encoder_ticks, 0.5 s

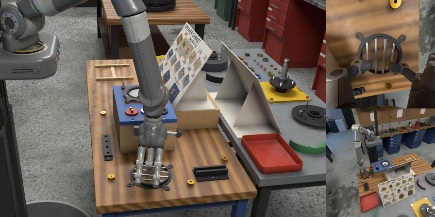R joints 32 56 0 107 -9 19 74, 484 -263 848, 0 -2 -100, -27 -96 2, 38, tips 0 -32 158, 30 124 157, 0 30 160, -30 124 158. Torso joints 917. Base. Camera 293 -1406 1694, 17 87 -47, 99 -17 5
2409,2681,2053,3267,1943,2267,2886,38,0,-32,158,30,124,157,0,30,160,-30,124,158,917,0,0,2048

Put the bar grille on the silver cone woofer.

2408,2704,2052,3257,1948,2252,2889,41,0,-32,158,30,125,157,0,31,160,-30,125,157,917,0,0,2048
